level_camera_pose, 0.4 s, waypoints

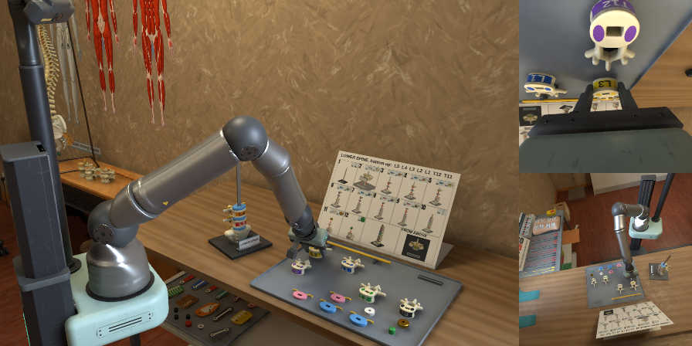R 171 719 1317, 30 79 53, -87 0 50, 44. Base. Camera 754, 0 33 94, 100 1 0
R543680579530579553413500550044 B500500500

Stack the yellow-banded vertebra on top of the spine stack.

R530644585509579560401500515037
